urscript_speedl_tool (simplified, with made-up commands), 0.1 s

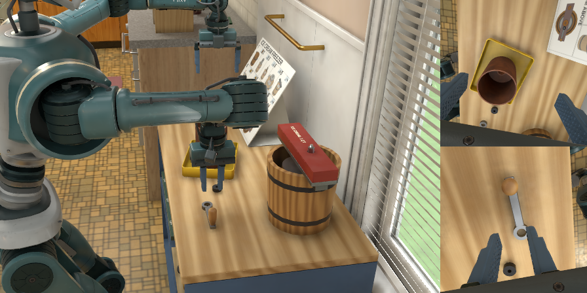R -16 693 1107, -1 100 0, -98 -1 -19, 32. L -5 496 1476, 0 100 0, 100 0 8, 110. Base. Camera 786, 0 46 89, 100 -1 0

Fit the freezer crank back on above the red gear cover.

right: speedl(in_tool([-0.004, 0.012, 0.012, 0.00, 0.00, 0.00]), a=5)
right: rq_move(181)
left: speedl(in_tool([0.000, 0.000, 0.000, 0.00, 0.00, 0.00]), a=5)
left: rq_move(1)
set_base([0.000, 0.000, 0.00])
